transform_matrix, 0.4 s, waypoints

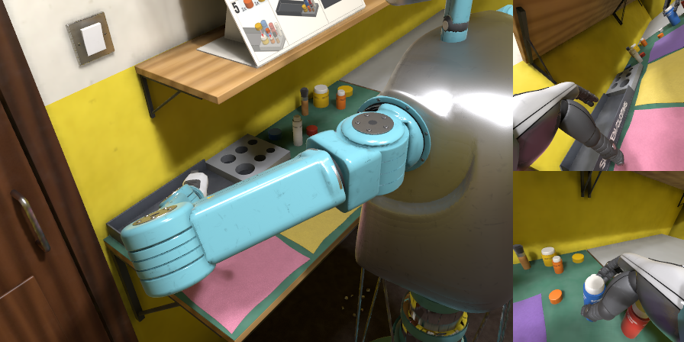R 371 -499 83, 49 36 -80, 63 -78 3, 55, tips 15 12 124, 21 83 125, 4 82 125. L 459 244 117, 27 -26 -93, -68 63 -37, 96, tips 15 12 123, 21 -106 124, 4 -106 125. Base. Camera -217 738 813, 57 -57 -60, -75 -66 -9
right matrix: 0.606 0.629 0.486 0.371 0.517 -0.776 0.360 -0.499 0.604 0.033 -0.796 0.083; gripper: 0.055; thumb: 0.015 0.012 0.124; index: 0.021 0.083 0.125; middle: 0.004 0.082 0.125
left matrix: -0.683 -0.678 0.273 0.459 -0.731 0.633 -0.256 0.244 0.001 -0.374 -0.928 0.117; gripper: 0.096; thumb: 0.015 0.012 0.123; index: 0.021 -0.106 0.124; middle: 0.004 -0.106 0.125
base: 0.000 0.000 0.000

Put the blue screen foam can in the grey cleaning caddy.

right matrix: 0.606 0.629 0.487 0.372 0.517 -0.777 0.360 -0.499 0.605 0.033 -0.796 0.082; gripper: 0.056; thumb: 0.015 0.011 0.124; index: 0.021 0.082 0.125
left matrix: -0.682 -0.678 0.273 0.459 -0.731 0.633 -0.256 0.244 0.001 -0.374 -0.927 0.117
